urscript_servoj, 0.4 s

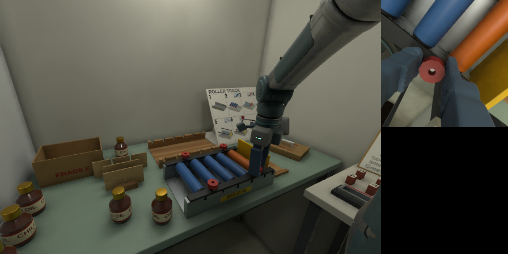R joints 32 3 122 0 55 125, 361 -210 71, 0 0 -100, 38 -92 1, 29. Torso joints 22. Base. Camera 60 212 377, 82 -46 -34, -48 -88 3
servoj([0.5649, 0.0478, 2.1260, -0.0019, 0.9612, 2.1826])
rq_move(174)
set_torso([0.022])
set_base([0.000, 0.000, 0.0000])

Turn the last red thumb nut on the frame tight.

servoj([0.5758, 0.0393, 2.1369, -0.0019, 0.9614, 2.5454])
rq_move(204)
set_base([0.000, 0.000, -0.0001])
